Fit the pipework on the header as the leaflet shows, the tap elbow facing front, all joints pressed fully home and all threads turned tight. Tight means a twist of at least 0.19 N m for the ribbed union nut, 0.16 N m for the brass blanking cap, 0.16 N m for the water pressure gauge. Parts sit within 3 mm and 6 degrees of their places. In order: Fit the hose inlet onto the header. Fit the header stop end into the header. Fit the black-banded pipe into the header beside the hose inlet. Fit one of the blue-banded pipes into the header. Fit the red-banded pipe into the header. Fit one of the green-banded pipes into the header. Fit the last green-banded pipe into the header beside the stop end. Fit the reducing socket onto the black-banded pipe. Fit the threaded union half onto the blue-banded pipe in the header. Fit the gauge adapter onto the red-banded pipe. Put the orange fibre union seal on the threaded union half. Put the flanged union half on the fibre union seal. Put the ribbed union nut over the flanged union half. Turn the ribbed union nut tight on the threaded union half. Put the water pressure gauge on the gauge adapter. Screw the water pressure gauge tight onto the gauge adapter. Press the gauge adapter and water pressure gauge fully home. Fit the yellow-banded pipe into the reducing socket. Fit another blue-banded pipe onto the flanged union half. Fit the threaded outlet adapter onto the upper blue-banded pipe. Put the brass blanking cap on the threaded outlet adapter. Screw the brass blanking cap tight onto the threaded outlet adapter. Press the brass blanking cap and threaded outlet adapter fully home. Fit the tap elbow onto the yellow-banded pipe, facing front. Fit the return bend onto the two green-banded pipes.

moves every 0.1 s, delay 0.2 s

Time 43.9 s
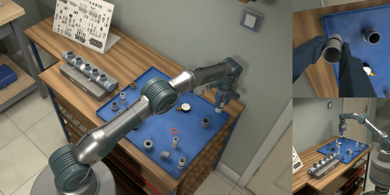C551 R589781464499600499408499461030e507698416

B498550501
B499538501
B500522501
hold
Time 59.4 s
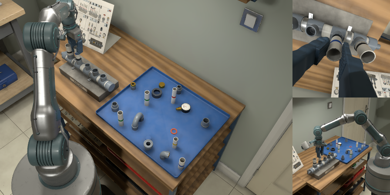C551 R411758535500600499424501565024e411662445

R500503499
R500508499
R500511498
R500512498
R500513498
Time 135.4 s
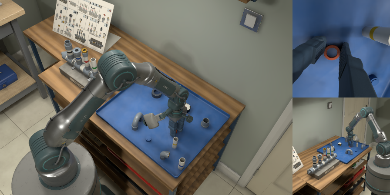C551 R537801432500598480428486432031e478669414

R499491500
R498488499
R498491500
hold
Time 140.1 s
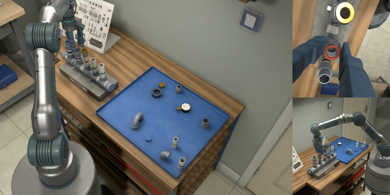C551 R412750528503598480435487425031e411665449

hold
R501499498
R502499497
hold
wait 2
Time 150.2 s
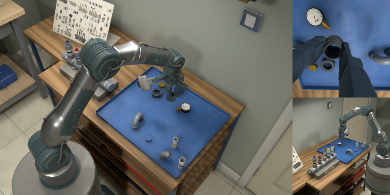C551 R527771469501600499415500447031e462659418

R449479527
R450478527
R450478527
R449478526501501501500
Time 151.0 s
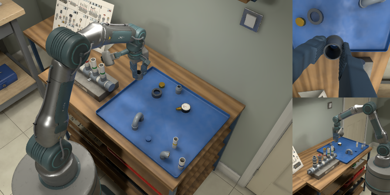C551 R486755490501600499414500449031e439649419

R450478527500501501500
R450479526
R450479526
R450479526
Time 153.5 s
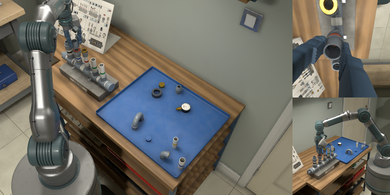C551 R409746532501600499413500451031e411658440

R500509498
R500508498
R500505498
hold
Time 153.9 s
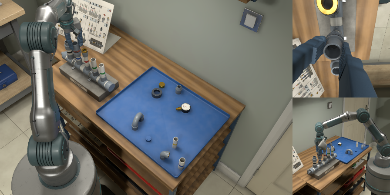C551 R409750532500600500413500451031e411658441

hold
R500500499
R500496499
hold
R500496498
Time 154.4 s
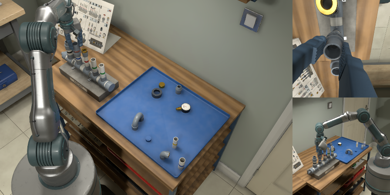C551 R409750532500600499413500451031e411659441

hold
R500497498
hold
hold
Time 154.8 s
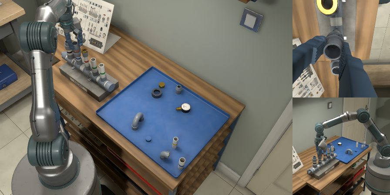C551 R409749532500600499413500451031e411658441

hold
hold
hold
R502499497
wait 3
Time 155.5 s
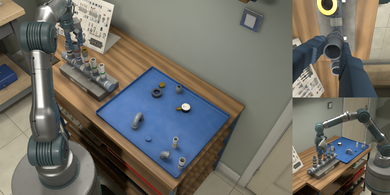C551 R410749531500600499413500451031e411658440

hold
R499500499
hold
hold
R500501498
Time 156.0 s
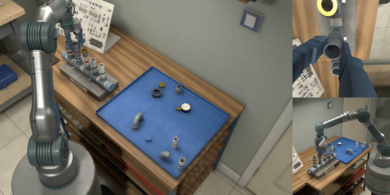C551 R410750531500600499413500451031e411658440

R500503498
R500503499
R500501499
R500500499
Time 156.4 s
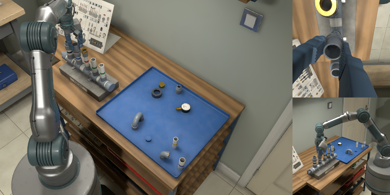C551 R409751531500600499413500451031e411658441

hold
hold
R500500498500500500513
R499499498
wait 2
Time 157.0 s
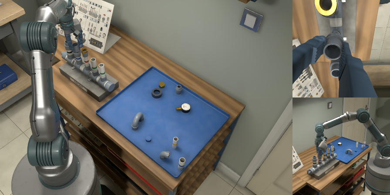C551 R409751531500600499413500451039e411658441

hold
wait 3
R500490498
R499478498
R499461498
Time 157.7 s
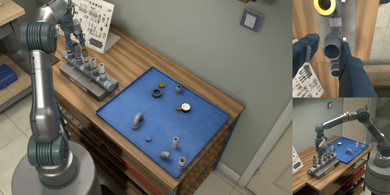C551 R409751531500600499413500451044e411658441

R502452497500500500503
R516460493500502500500
R533478487500504500505
R546500483499506500500
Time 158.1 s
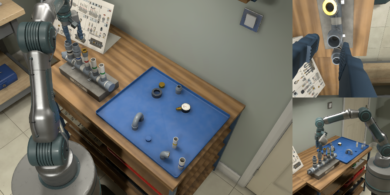C551 R411735530500600500412500452047e412655437

R550513481500507500500
R551521480500507500500
R552521480500507499505
R552520480500506499500
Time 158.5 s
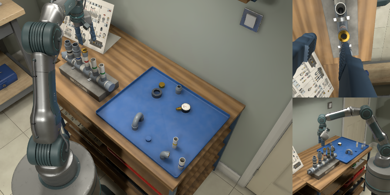C551 R430738524499600499408499460049e419653432

R552521480500506499503
R552521480500507499500
R552521480500507499500
R552520481500507499500
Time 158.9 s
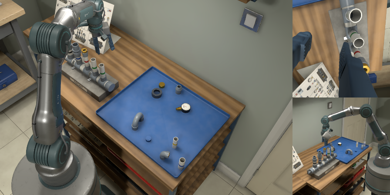C551 R451747517500600499405499468057e427652430

R552520480500507499505
R552520481500506499500
R552521480500506499503
R552521480500507499500
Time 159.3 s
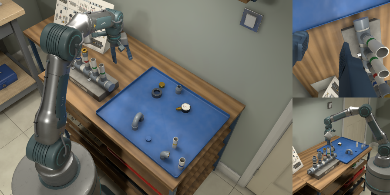C551 R472756509500600499403500477062e436654430

R552521480500507499500
R551522481500507499500
R550523482500506499504
R546529483500506499500
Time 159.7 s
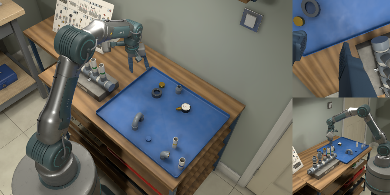C551 R490764503500600499401500485065e443657431

R540536485500505499500
R529545488500504499500
R519547492
R509540496500501499500
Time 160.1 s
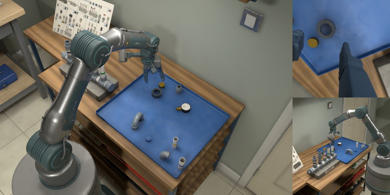C551 R509780497500600499400500494069e457666434

R503528499
R499513499
R499504499501500500500
hold
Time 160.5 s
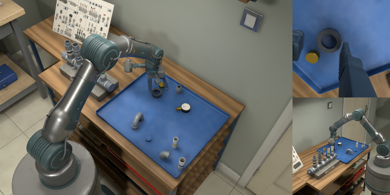C551 R511793496500600499400500495069e462672437

hold
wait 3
R498499500
hold
hold
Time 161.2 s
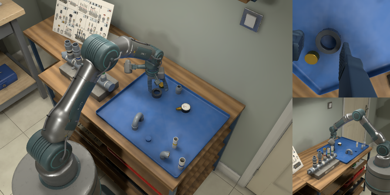C551 R511793496500600499400500495069e462672437

hold
R500506499
R500514499
R501520499
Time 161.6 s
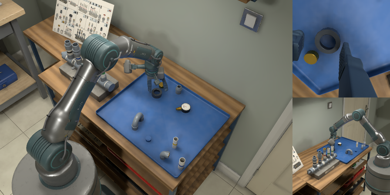C551 R511793496500600500400500494069e462672437

R502518500
R501511500
hold
hold
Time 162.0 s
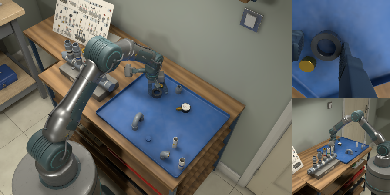C551 R512801496500600499400500494069e464676440

R499498499500500499460
R500499499500500499460
R500499499500500500460
R500499499500500500460
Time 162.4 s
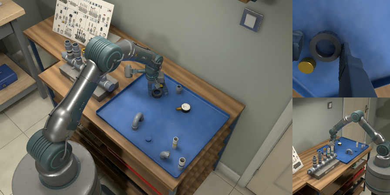C551 R512801496501600499400501494059e464676440

R499499499500500500490
R499499499500500500490
R499499499500500500490
hold
hold
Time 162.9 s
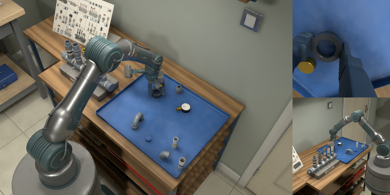C551 R512801496501600499400501494055e464676440

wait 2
R499489499
R498477500
R495460501500499500500
R490450503500497500500
R479446506500494500500
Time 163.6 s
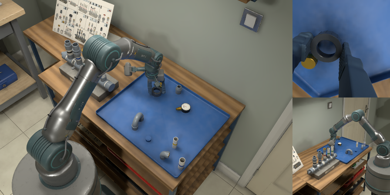C551 R511793496501600499400501494055e461672437

R469449509500492500500
R459457512500490500500
R453464514499488501500
R449471515499486501500
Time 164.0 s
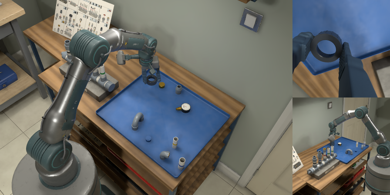C551 R502775499501600500401501486055e454664433

R448473516500485501500
R447473516500485501500
R446473516500486501500
R446474516500486501500
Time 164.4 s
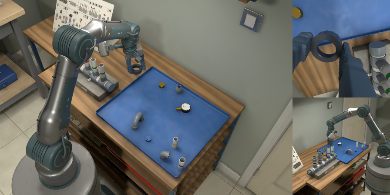C551 R480762506501600499406501465055e439655430

R447474516500486501500
R448474515500485500500
R448473515500485500500
R447473515500485501500
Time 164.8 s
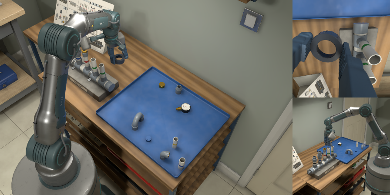C551 R459752512501600499415501447055e429652429

R448473516500486501500
R448473516500486501500
R447473515500486501500
R447473515500486501500
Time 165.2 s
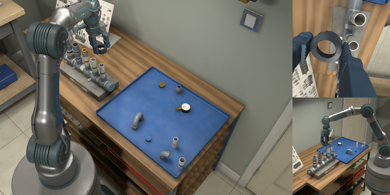C551 R437742519501600499428500431055e421651429

R448477515500486501500
R451490514500486501500
R457506512500488500500
R473518507501493500500
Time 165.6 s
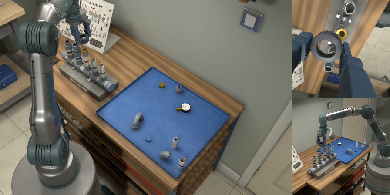C551 R417734525501600499443500418055e414652432

R488520503501497501500
R499513499
R501504498
hold
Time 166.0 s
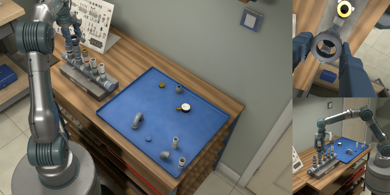C551 R409741528501600499449500414055e411655435

hold
hold
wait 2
R501499498
hold
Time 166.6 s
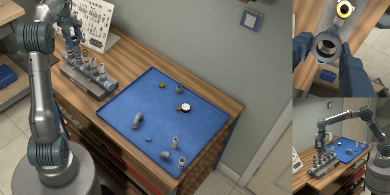C551 R409741528501600499448500414055e411654435

R501498498
hold
hold
hold
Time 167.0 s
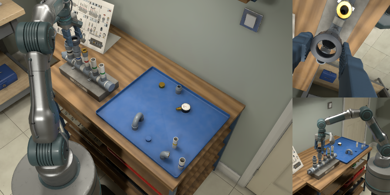C551 R410741527501600499448500414055e411654435

R500503499
R500507499501500499500
R500510498
R499509498
R500510498
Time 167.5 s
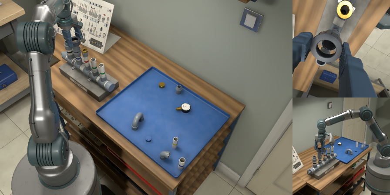C551 R410744527501600500448501414055e411654435

R500512499
R501513498
R500513499
R500512498
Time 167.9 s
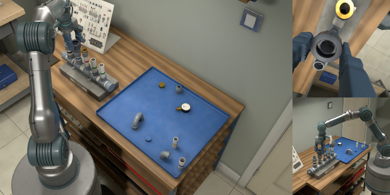C551 R410749527501600500448501414055e411655437

R500512499
R500510498
R500507499
R500502499
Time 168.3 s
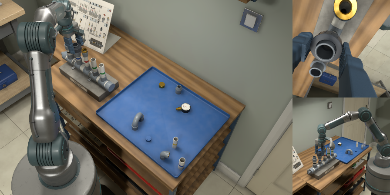C551 R410754527501600500449501414055e411656438

hold
hold
R500500498499500500510
R500499499499501501500
R499498499499505501500
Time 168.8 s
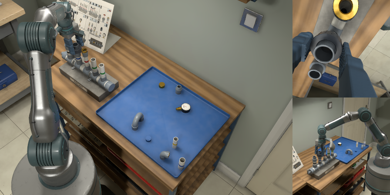C551 R409755527502600500449501414055e411656438

R498497501500511501500
R496497502500519500500
R496497504501525500490
R496498504501528500500
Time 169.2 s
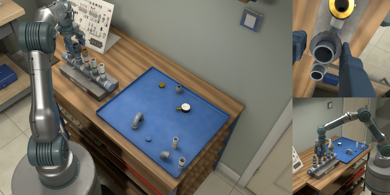C551 R409755528501600499437500422065e411657439

R496498505501528500500
R497498505500528500500
R497498506500528500497
R497498506501528500500
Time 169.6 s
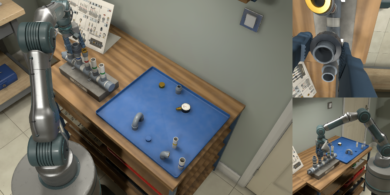C551 R407755530501600499412500452056e410658441

R498498506501528500500
R499498506501528500496
R500500506501528500508
R501500505501527500500
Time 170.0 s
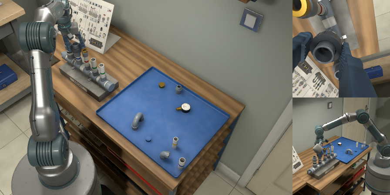C551 R406754533501600499401501490055e410660443

R501500505501527500500
R502500505500528500500
R503500505500528500500
R503500505500527500500
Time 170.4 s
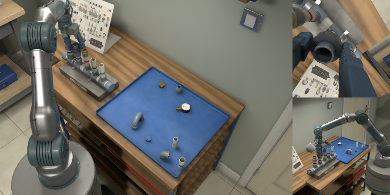C551 R406754535501600499404501529056e410662445

R504500505501527500500
R505500504501528500500
R505500503501528500500
R505500503500528500500
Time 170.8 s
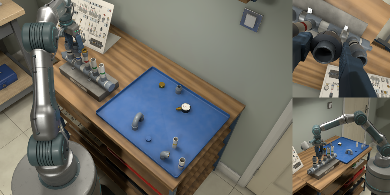C551 R408754538501600499422501563056e410664447

R506500503500527500500
R507500502500528500500
R507500501501528500500
R507500500501528500500
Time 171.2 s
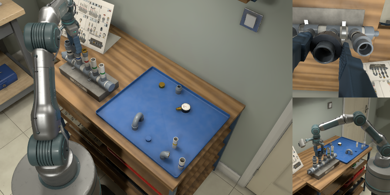C551 R410754540500600499452501588056e411665448

R507500500500527499500
R507500499500527500500
R507500499500528500500
R507500498501528500500
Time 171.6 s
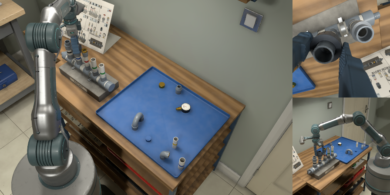C551 R412754540500600499489501599056e412665449

R507500497500528499500
R507500496500527499500
R507500496500528500500
R507500495500528500500
